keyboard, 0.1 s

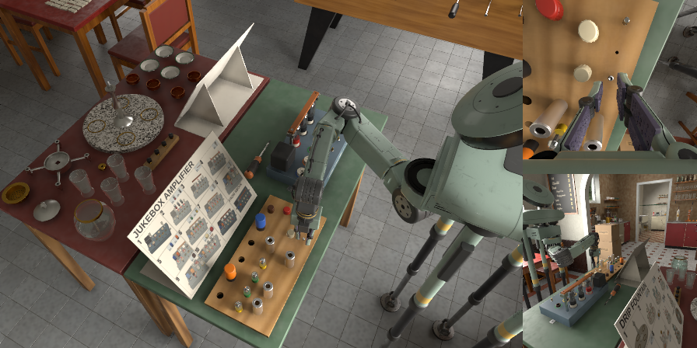R 111 1147 633, 0 100 0, 97 0 -24, 21. Base. Camera 1189, -1 79 61, 100 2 0

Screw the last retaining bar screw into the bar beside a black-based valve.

> f6
